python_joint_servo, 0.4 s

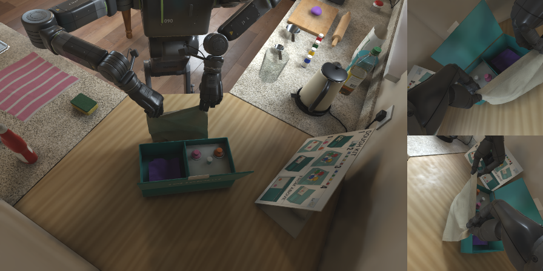R joints 94 52 -88 101 104 -59 -17, 475 -158 210, 0 0 -100, 45 89 0, 0, tips 15 43 125, 27 48 125, 6 51 126, -10 43 56, -22 42 51. L joints 131 16 -129 105 83 -44 81, 489 20 229, 1 -1 -100, -98 22 -1, 0, tips 14 -36 125, 22 -49 125, 6 -46 125, -10 -43 56, -22 -42 51. Torso joints 393. Base. Camera 1045 -199 988, -49 22 -85, 22 97 12
right.servo_j([1.647, 0.912, -1.541, 1.760, 1.810, -1.031, -0.300])
right.gripper.move(0.000)
right.move_thumb(0.015, 0.043, 0.125)
right.move_index(0.027, 0.048, 0.125)
right.move_middle(0.006, 0.051, 0.126)
right.move_ring(-0.010, 0.043, 0.056)
right.move_little(-0.022, 0.042, 0.051)
left.servo_j([2.284, 0.275, -2.257, 1.837, 1.443, -0.772, 1.410])
left.gripper.move(0.000)
left.move_thumb(0.014, -0.036, 0.125)
left.move_index(0.022, -0.049, 0.125)
left.move_middle(0.006, -0.046, 0.125)
left.move_ring(-0.010, -0.043, 0.056)
left.move_little(-0.022, -0.042, 0.051)
torso.move(0.393)
base.move(0.000, 0.000, 0.000)

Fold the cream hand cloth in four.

right.servo_j([1.642, 0.952, -1.590, 1.846, 1.769, -0.969, -0.250])
right.move_thumb(0.019, 0.072, 0.111)
right.move_index(0.019, 0.035, 0.119)
right.move_middle(0.004, 0.036, 0.117)
right.move_ring(-0.010, 0.042, 0.056)
right.move_little(-0.021, 0.041, 0.051)
left.servo_j([2.221, 0.320, -2.207, 1.921, 1.311, -0.840, 1.512])
left.move_thumb(0.018, -0.069, 0.110)
left.move_index(0.019, -0.034, 0.118)
left.move_middle(0.004, -0.033, 0.116)
left.move_little(-0.021, -0.041, 0.051)
